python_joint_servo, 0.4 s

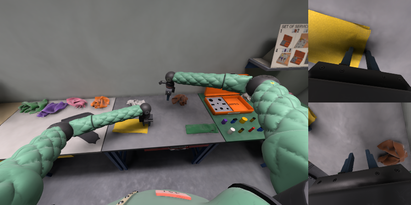R joints 80 41 -96 93 81 -77 -16, 827 -197 962, 0 0 -100, 94 -35 0, 35. L joints 53 29 -82 103 56 -87 69, 655 12 814, 0 0 -100, -6 -100 0, 38. Torso joints 819. Base. Head -5 44. Camera 147 -9 1581, 71 -6 -70, -9 -100 0
right.servo_j([1.393, 0.708, -1.674, 1.621, 1.417, -1.353, -0.282])
right.gripper.move(0.035)
left.servo_j([0.920, 0.513, -1.424, 1.796, 0.975, -1.513, 1.196])
left.gripper.move(0.038)
torso.move(0.819)
base.move(0.000, 0.000, 0.000)
head.move(-0.088, 0.767)

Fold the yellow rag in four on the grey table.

left.servo_j([0.916, 0.518, -1.424, 1.799, 0.968, -1.500, 1.195])
left.gripper.move(0.027)
